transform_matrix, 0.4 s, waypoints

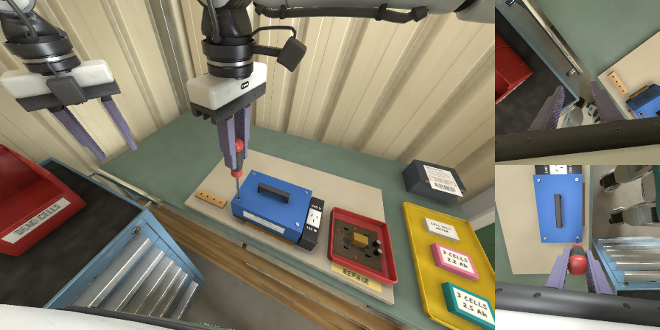R 404 71 260, 0 0 -100, -89 46 0, 29. L 400 350 256, 0 0 -100, 68 -74 0, 53. Base. Head 8 45. Camera 150 11 498, 70 10 -71, 14 -99 0
right matrix: -0.458 -0.889 0.004 0.404 -0.889 0.458 0.002 0.071 -0.003 -0.002 -1.000 0.260; gripper: 0.029
left matrix: 0.738 0.675 0.004 0.400 0.675 -0.738 0.000 0.350 0.003 0.003 -1.000 0.256; gripper: 0.053
base: 0.000 0.000 0.000
head: 0.138 0.787

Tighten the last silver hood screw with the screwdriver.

right matrix: -0.991 -0.134 -0.003 0.403 -0.134 0.991 -0.005 0.072 0.004 -0.004 -1.000 0.256; gripper: 0.000
left matrix: 0.738 0.675 0.003 0.400 0.675 -0.738 0.000 0.349 0.002 0.002 -1.000 0.256
